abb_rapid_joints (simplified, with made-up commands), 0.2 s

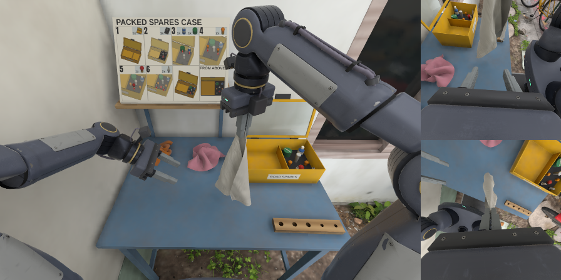R joints -23 22 20 64 -23 108 9, 410 -80 412, 0 0 -100, 48 -88 0, 2. L joints 1 13 -4 105 34 69 -110, 412 116 246, -1 -78 -63, -100 0 0, 57. Torso joints 475. Base. Head 0 41. Camera 56 1 696, 75 0 -66, 0 -100 0
T_ROB_R: MoveAbsJ [-23.5,21.5,19.7,64.1,-23.1,108.2,9.1], v10, fine, tool0;
T_ROB_R: g_MoveTo 1.9;
T_ROB_L: MoveAbsJ [0.6,13.3,-4.3,104.9,34.3,68.9,-109.6], v10, fine, tool0;
T_ROB_L: g_MoveTo 57.0;
Set_torso [474.8];
Set_base [0.0,0.0,0.0];
Set_head [0.1,41.4];

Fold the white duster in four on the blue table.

T_ROB_R: MoveAbsJ [-24.5,21.5,18.4,64.0,-22.8,108.1,16.2], v30, fine, tool0;
T_ROB_R: g_MoveTo 0.0;
T_ROB_L: MoveAbsJ [0.9,13.8,-4.1,105.5,35.4,68.4,-110.6], v30, fine, tool0;
T_ROB_L: g_MoveTo 54.0;
Set_base [0.1,0.2,0.0];
